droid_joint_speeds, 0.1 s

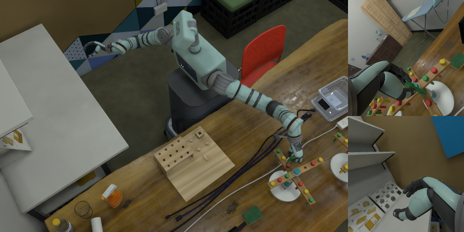R joints 25 49 8 132 135 108 -92, 525 -427 350, 97 -4 -23, 0 -99 15, 42, tips 13 12 104, 18 67 105, 3 67 105. L joints -39 62 99 90 99 -133 73, 68 758 343, 1 -1 -100, -17 -99 1, 13, tips 13 -25 104, 18 -49 105, 3 -51 105. Torso joints 197. Base. Camera 849 931 1809, -28 -41 -87, -80 60 -3

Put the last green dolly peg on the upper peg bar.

[0.02, 0.02, 0.01, 0.01, 0.01, 0.03, -0.02, 0.47, 0.000, 0.000, 0.000, 0.000, 0.000, 0.000, 0.000, 0.000, 0.000, -0.09, 0.29, 0.40, -1.00, -0.83, 0.36, -0.53, 1.00, 0.000, 0.000, 0.000, 0.000, 0.000, 0.000, 0.000, 0.000, 0.000, -0.008, 0.000, 0.000, 0.00]
